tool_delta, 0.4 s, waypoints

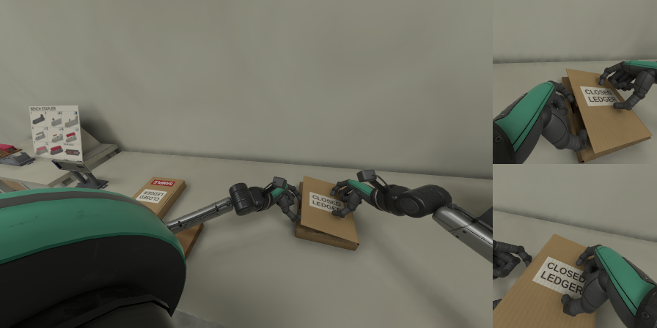R 239 434 350, -51 85 16, 30 0 95, 42, tips 16 7 118, 15 85 118, 6 43 75, -10 40 66, -21 39 60. L 131 437 341, 68 71 -18, -27 1 -96, 41, tips 17 -8 117, 14 -85 119, 6 -44 75, -10 -40 66, -22 -39 60. Base. Camera 495, -5 59 81, 100 9 0

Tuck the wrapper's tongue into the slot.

R500501502500500500499t498502499i500500500m500500500l500500500 L487502489488492507499t498500500i500500499m500500500l500500500 B500500500
